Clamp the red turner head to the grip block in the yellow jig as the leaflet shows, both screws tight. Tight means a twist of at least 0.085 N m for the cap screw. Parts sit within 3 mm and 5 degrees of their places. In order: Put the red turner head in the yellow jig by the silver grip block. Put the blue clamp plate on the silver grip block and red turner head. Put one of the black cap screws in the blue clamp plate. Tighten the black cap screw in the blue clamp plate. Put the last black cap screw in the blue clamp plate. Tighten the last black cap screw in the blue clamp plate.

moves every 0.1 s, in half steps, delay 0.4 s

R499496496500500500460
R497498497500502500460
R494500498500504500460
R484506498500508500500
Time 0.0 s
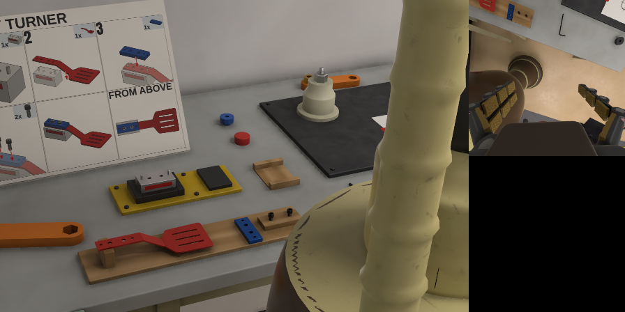C530 R588617495500600500571499570132e565468430

R473510499500512500460
R456518497500520500460
R444524497502528501460
R429532498502534501460
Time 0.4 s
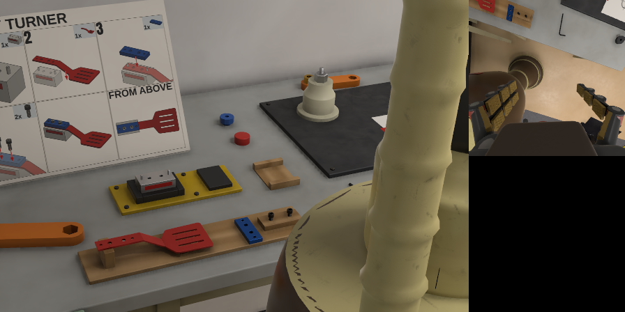C530 R586617495500600500574500568120e565468430

R413540499500542500460
R398548500500550500460
R387552502502554501467
R377556501501560503500
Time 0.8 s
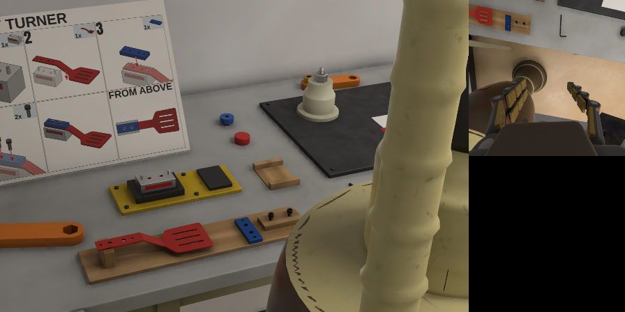C530 R575623495501600501585499552084e562470433

R368562500501564503500
R362564500501568503500
R358566500501570503500
R358566500502570505500
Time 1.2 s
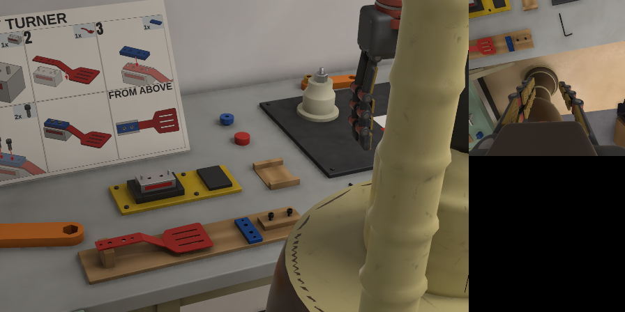C530 R555633496502600500598498521052e556473441

R360566501502568505500
R366562501502566505500
R372558501502562505500
R383554501501558504500
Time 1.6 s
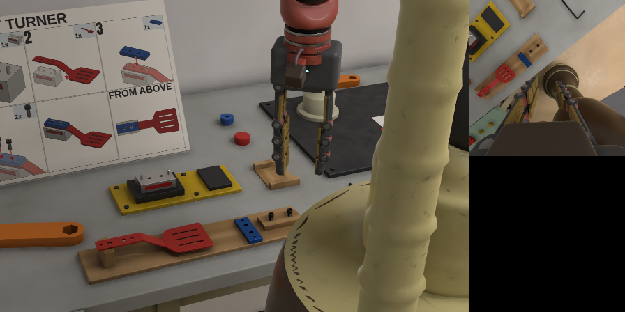C530 R525647497503600499596497472042e541482454

R394548500501552503500
R408542501501544503500
R423534502501538504500
R440526502501532504500
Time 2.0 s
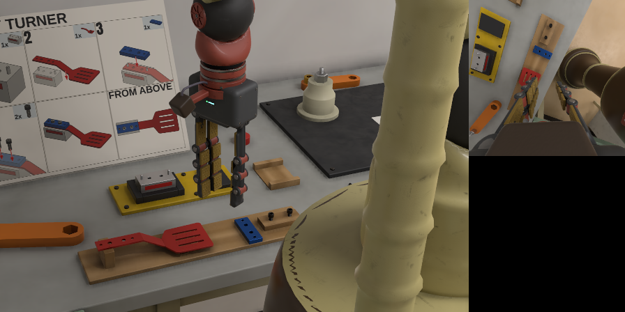C530 R497661498502600500573499431042e521494462

R454518503501524503500
R470512502501516503500
R485506501501508503500
R494500500501504503500
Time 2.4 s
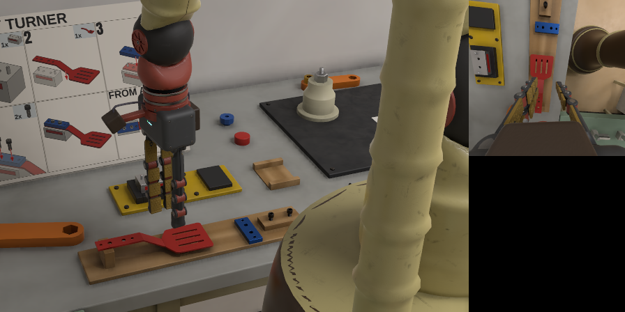C530 R479670498501600499548499412042e507504465

R500498500
hold
R502498501
hold
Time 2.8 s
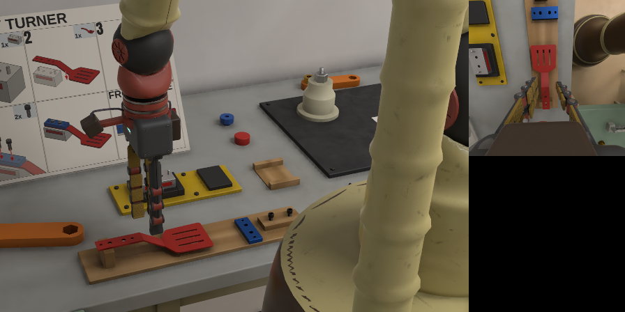C530 R473673499501600500539499408042e502508466

hold
R503496499
R504494499
R504494499
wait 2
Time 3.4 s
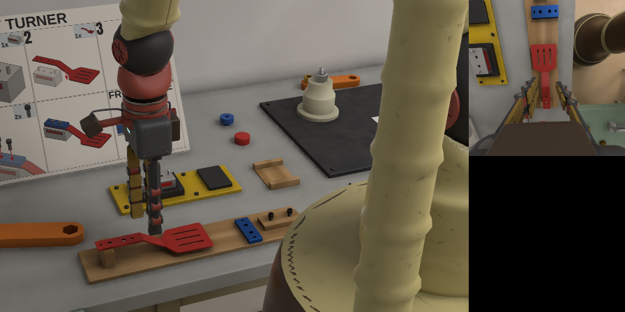C530 R472673499500600500538500408042e502508466

R501502503
R503510503
R504522506
R504530506
R502530505
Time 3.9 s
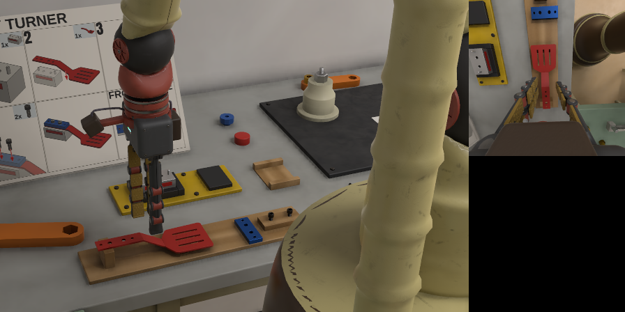C530 R473673499500600500538500408042e502508466

R502526501
R503518499
R505510498
hold
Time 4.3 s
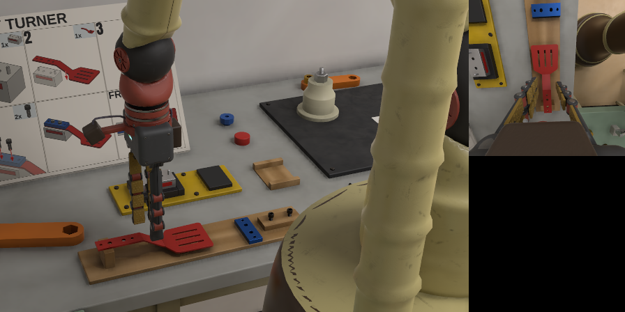C530 R473677500500600500538500408042e501512468

hold
hold
R502498501500500500468
hold
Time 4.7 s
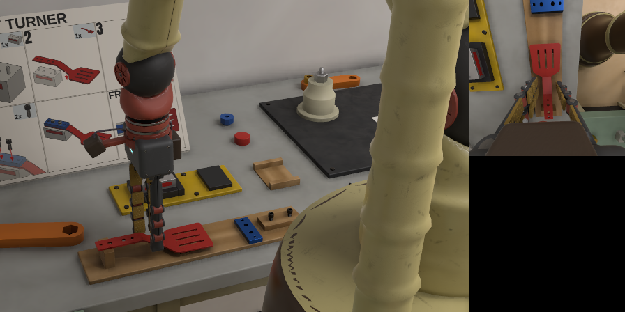C530 R473682500500600500538500408042e500515470

hold
hold
hold
hold
hold
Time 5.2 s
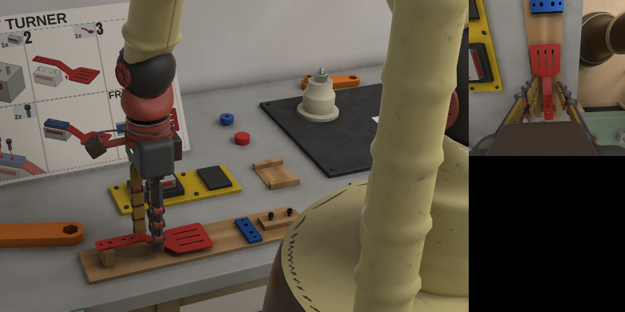C530 R473682500500600500538500408042e500516470

hold
hold
hold
hold
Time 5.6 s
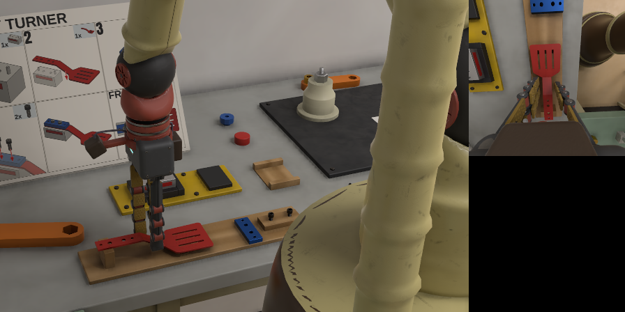C530 R473682500500600500538500408027e500516470

hold
hold
hold
R501486498
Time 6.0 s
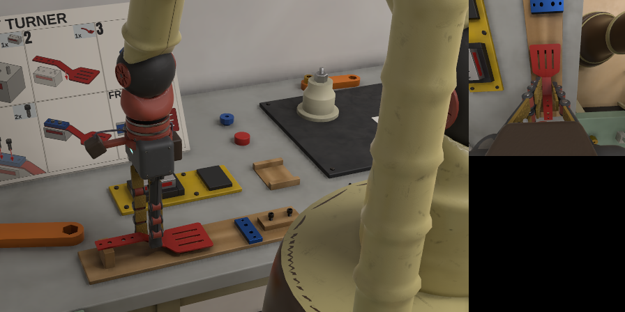C530 R473682500500600500538500408021e500516470

R503474499
R503458503
R506452508
R507458528
R512472551
R517486578
R523494597
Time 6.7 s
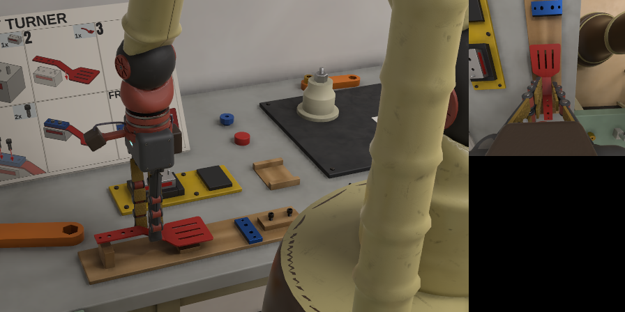C530 R473676501500600500538500408021e502510468

R526498611
R528496618
R528496614
R525496602
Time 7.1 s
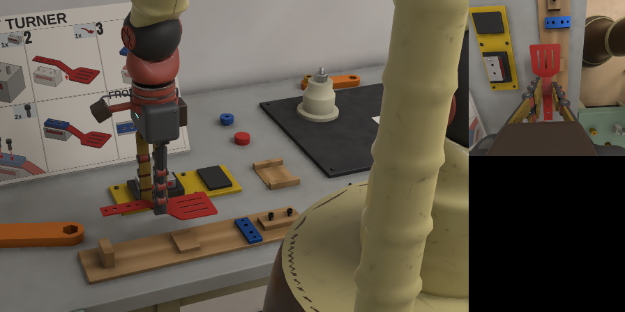C530 R475672510500600500538500408021e506510471

R519496583
R513500560
R507512534
R504526514
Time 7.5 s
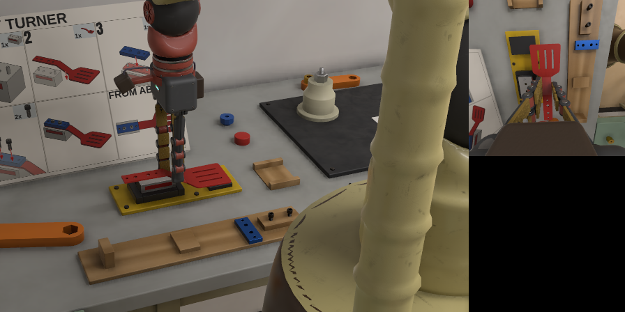C530 R481672535500600499538499408021e511516483

R501528503
R501522498
R499508497
hold
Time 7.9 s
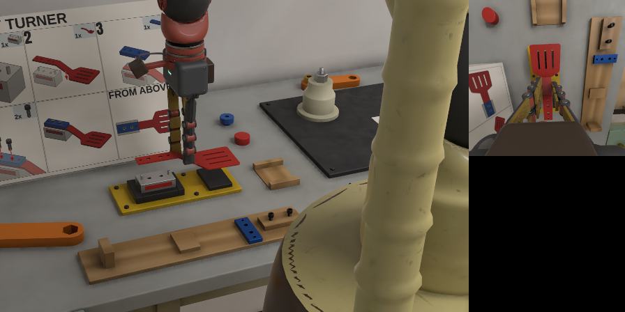C530 R484673549500600499538499408021e514522489

R501496496
hold
hold
hold
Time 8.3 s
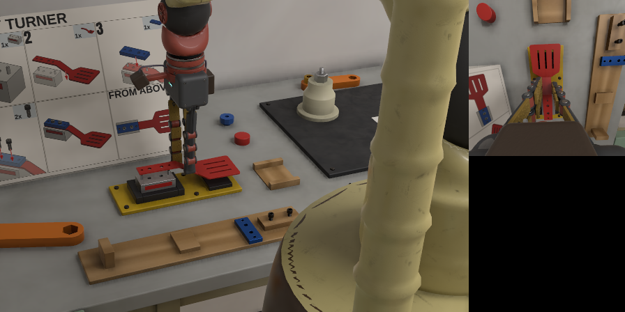C530 R484679550500600500538500408021e513526491

hold
R499496497
hold
R499496496
R499496496
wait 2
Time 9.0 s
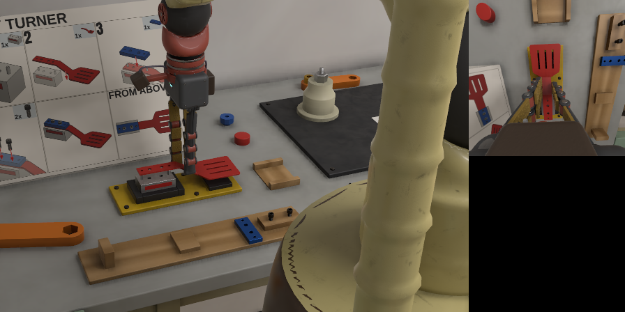C530 R484679550500600500538500408021e513526491

hold
R501498498
R501500498
R501504498
R501506498
R501506496
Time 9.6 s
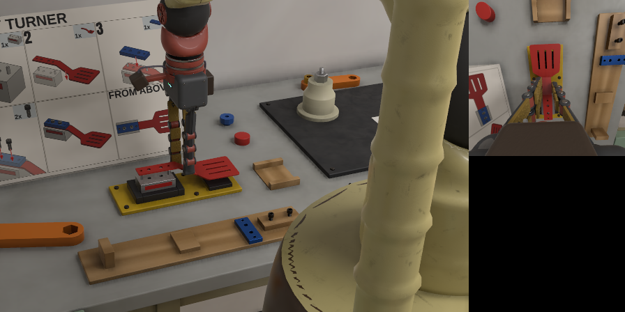C530 R484679549500600500538500408021e513526491

R501506496
R501506496
R499504497
R499502497
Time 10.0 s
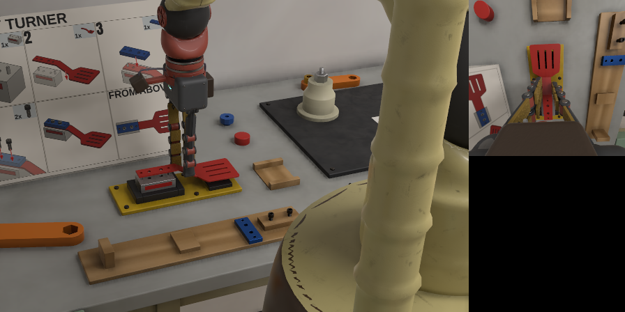C530 R484680549500600500538500408021e513527492

hold
hold
hold
R501498498500500500515
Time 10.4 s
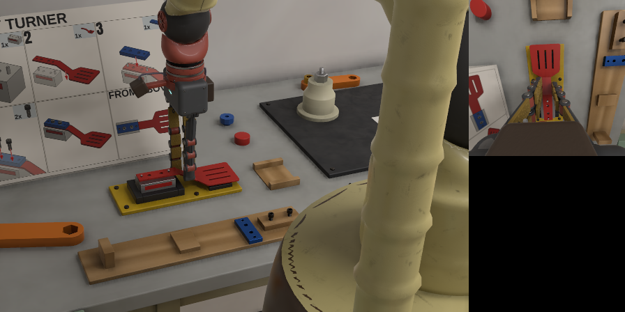C530 R484682549500600500538500408021e512529492

hold
hold
hold
hold
hold
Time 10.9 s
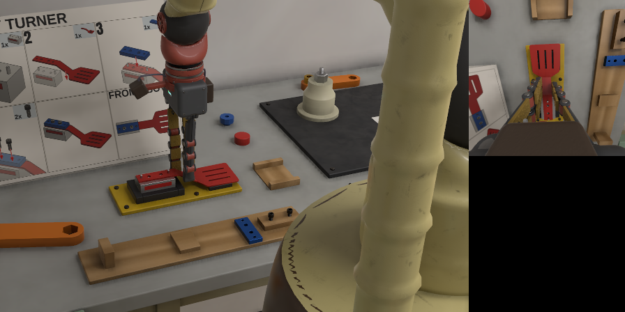C530 R484682549501600500538500408021e512529492

hold
hold
R501486496
R501472496
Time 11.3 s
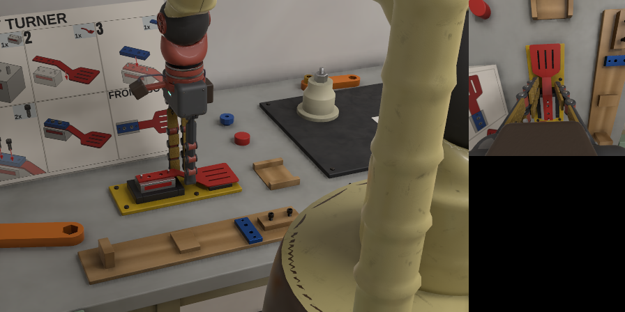C530 R484682549501600500538500408036e512529492

R501456496
R505450493500500500540
R513458481500500500540
R527472465500500500540
R543486443498500499540
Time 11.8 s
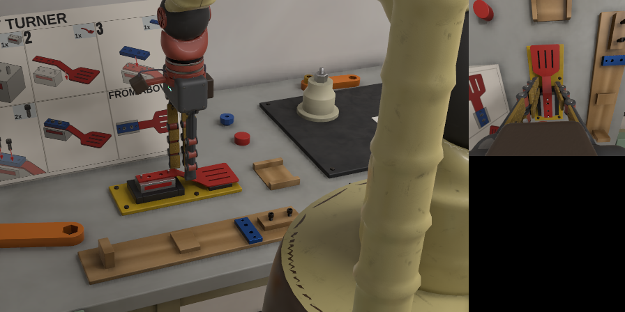C530 R484679549500600500538500408036e513527491

R555492428498500499540
R567496413500500500533
R571498408
R570500410
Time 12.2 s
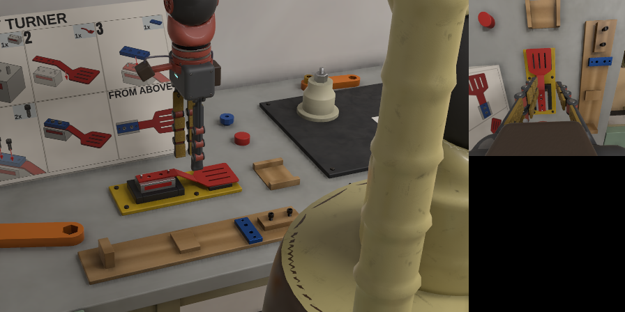C530 R488672544500600500538500408045e515519488

R563504418
R550518437
R535532455
R519532475
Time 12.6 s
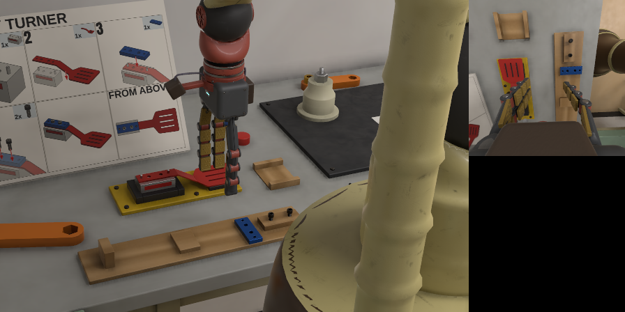C530 R502672527500600501538501408080e521510482

R508524488
R501510496
hold
hold
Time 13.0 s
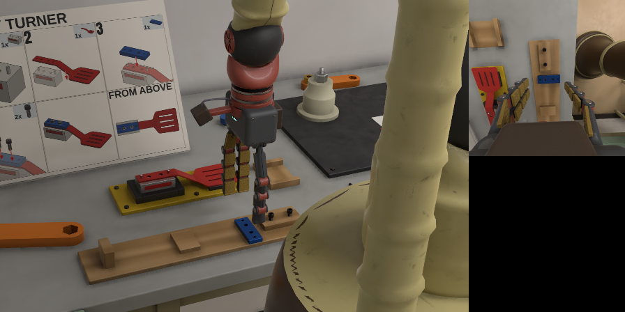C530 R511677515500600500538500408082e525509480

hold
R501504498
R500514500
R503522499
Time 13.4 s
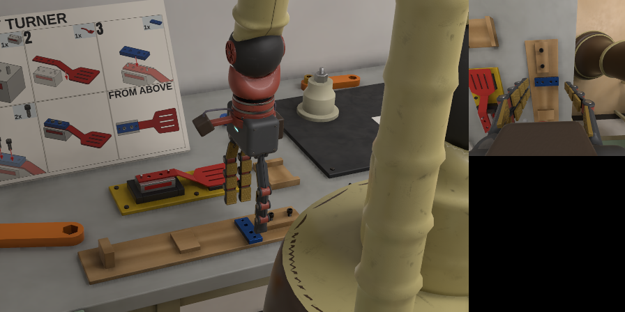C530 R511679514500600500538500408082e525511481

R503526499
R501520498
R501512498
hold
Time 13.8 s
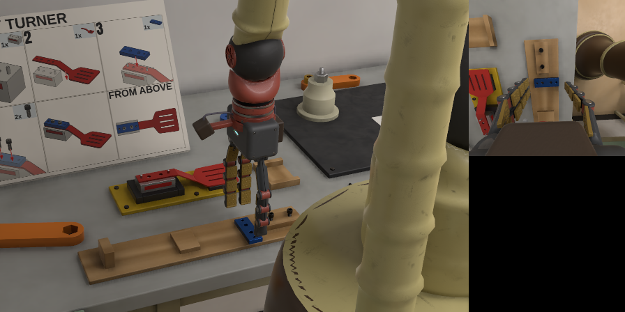C530 R512682514500600500538500408082e525514483

hold
R501496498500500500470
hold
hold
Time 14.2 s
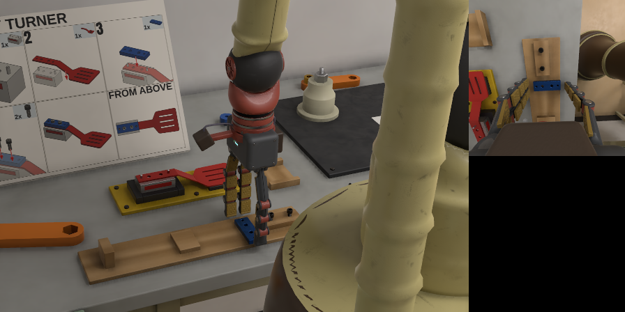C530 R512686514500600500538500408082e524517484

hold
hold
hold
hold
hold
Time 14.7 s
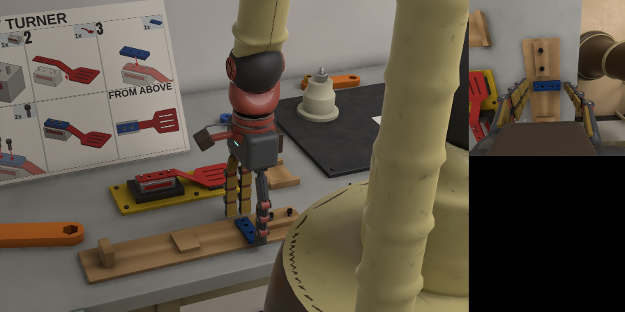C530 R512686514500600500538500408080e524517484

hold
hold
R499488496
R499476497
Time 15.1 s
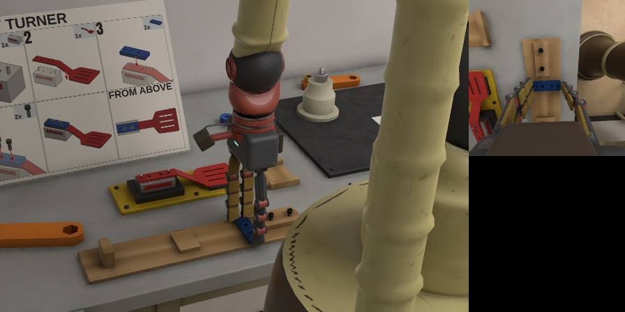C530 R512686514500600500538500408064e524517484

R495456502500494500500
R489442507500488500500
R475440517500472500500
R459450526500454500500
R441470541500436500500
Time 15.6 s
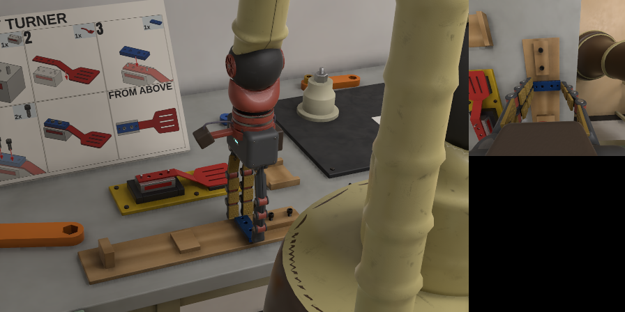C530 R512684514500600500538500408063e524515483

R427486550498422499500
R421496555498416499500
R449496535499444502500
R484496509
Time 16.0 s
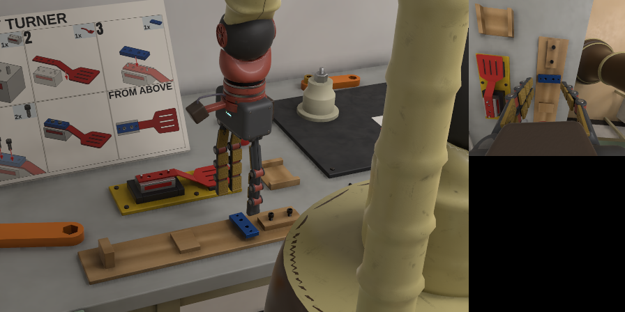C530 R507673518500600500556500417062e524508479

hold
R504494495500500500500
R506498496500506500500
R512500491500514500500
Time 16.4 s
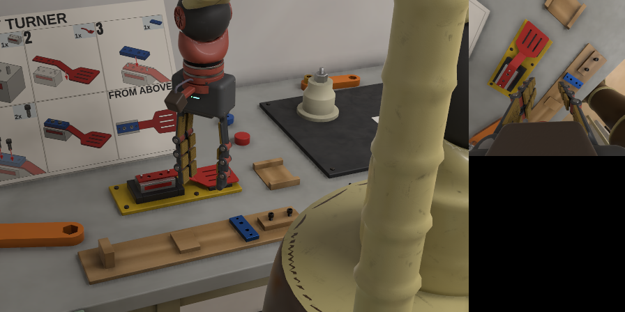C530 R492672528501600499590499457052e517512481

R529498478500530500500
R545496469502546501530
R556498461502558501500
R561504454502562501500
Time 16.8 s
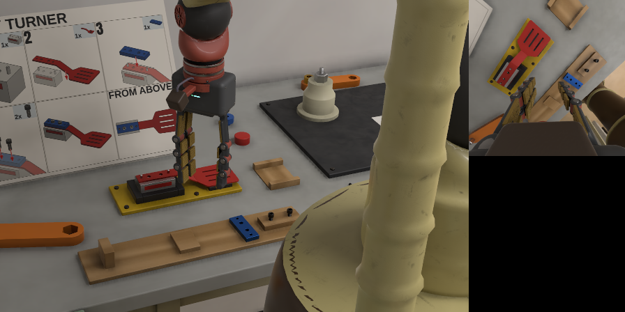C530 R493672528501600499589499455052e517511481

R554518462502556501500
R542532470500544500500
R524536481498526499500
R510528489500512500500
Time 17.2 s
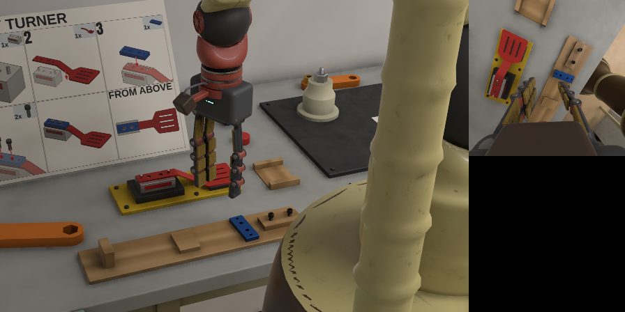C530 R501672522500600500573500431052e521509479

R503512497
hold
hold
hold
